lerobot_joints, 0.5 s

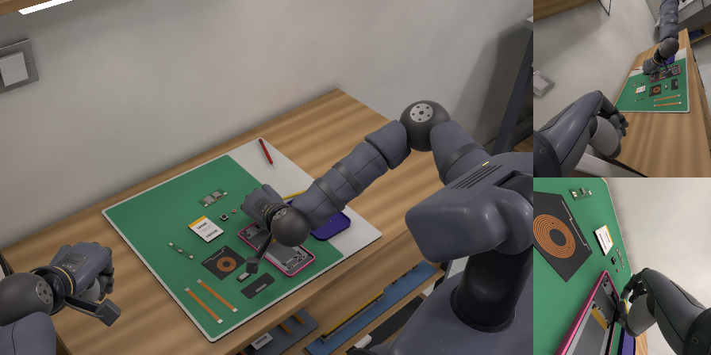R joints 99 14 -118 102 37 -87 79, 596 -83 817, 30 -53 -80, 95 22 21, 0, tips 18 37 107, 18 57 108, 6 43 74, -10 40 66, -22 39 60. L joints 83 86 -65 107 123 -61 -33, 478 330 999, 17 -23 -96, -59 75 -29, 0, tips 21 -44 80, 17 -48 125, 6 -44 74, -10 -40 66, -22 -39 60. Torso joints 559. Base. Camera -167 533 1796, 59 -47 -66, -61 -79 2
{"right_j1.pos": 98.9, "right_j2.pos": 14.1, "right_j3.pos": -118.5, "right_j4.pos": 101.5, "right_j5.pos": 37.1, "right_j6.pos": -87.3, "right_j7.pos": 79.1, "right_grip.pos": 0, "right_thumb_x.pos": 17.7, "right_thumb_y.pos": 36.7, "right_thumb_z.pos": 106.7, "right_index_x.pos": 18.4, "right_index_y.pos": 57.4, "right_index_z.pos": 107.7, "right_middle_x.pos": 5.9, "right_middle_y.pos": 43.1, "right_middle_z.pos": 73.7, "right_ring_x.pos": -9.6, "right_ring_y.pos": 40.3, "right_ring_z.pos": 65.9, "right_little_x.pos": -21.6, "right_little_y.pos": 39.1, "right_little_z.pos": 59.5, "left_j1.pos": 83.4, "left_j2.pos": 86.0, "left_j3.pos": -65.5, "left_j4.pos": 107.0, "left_j5.pos": 122.8, "left_j6.pos": -60.7, "left_j7.pos": -33.2, "left_grip.pos": 0, "left_thumb_x.pos": 20.8, "left_thumb_y.pos": -44.4, "left_thumb_z.pos": 80.0, "left_index_x.pos": 17.1, "left_index_y.pos": -48.4, "left_index_z.pos": 124.7, "left_middle_x.pos": 5.9, "left_middle_y.pos": -43.5, "left_middle_z.pos": 74.4, "left_ring_x.pos": -9.8, "left_ring_y.pos": -40.1, "left_ring_z.pos": 66.4, "left_little_x.pos": -22.4, "left_little_y.pos": -38.7, "left_little_z.pos": 59.7, "t1.pos": 558.8, "forward.pos": 0.0, "left.pos": 0.0, "turn_left.pos": 0.0}

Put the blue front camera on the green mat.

{"right_j1.pos": 98.2, "right_j2.pos": 14.0, "right_j3.pos": -118.7, "right_j4.pos": 101.1, "right_j5.pos": 36.4, "right_j6.pos": -87.1, "right_j7.pos": 79.4, "right_grip.pos": 1, "right_thumb_x.pos": 17.8, "right_thumb_y.pos": 36.8, "right_thumb_z.pos": 106.7, "right_index_x.pos": 18.1, "right_index_y.pos": 57.3, "right_index_z.pos": 107.3, "right_middle_x.pos": 5.7, "right_middle_y.pos": 43.3, "right_middle_z.pos": 74.0, "right_ring_x.pos": -9.7, "right_ring_y.pos": 40.5, "right_ring_z.pos": 65.9, "right_little_x.pos": -21.2, "right_little_y.pos": 39.2, "right_little_z.pos": 59.1, "left_j1.pos": 83.4, "left_j2.pos": 85.9, "left_j3.pos": -65.5, "left_j4.pos": 106.9, "left_j5.pos": 122.7, "left_j6.pos": -60.8, "left_j7.pos": -33.2, "left_grip.pos": 0, "left_thumb_x.pos": 20.8, "left_thumb_y.pos": -44.5, "left_thumb_z.pos": 79.8, "left_index_x.pos": 17.0, "left_index_y.pos": -49.0, "left_index_z.pos": 124.7, "left_middle_x.pos": 5.8, "left_middle_y.pos": -43.3, "left_middle_z.pos": 73.9, "left_ring_x.pos": -9.8, "left_ring_y.pos": -40.3, "left_ring_z.pos": 66.4, "left_little_x.pos": -22.2, "left_little_y.pos": -38.6, "left_little_z.pos": 60.4, "t1.pos": 558.7, "forward.pos": 0.0, "left.pos": 0.0, "turn_left.pos": 0.0}
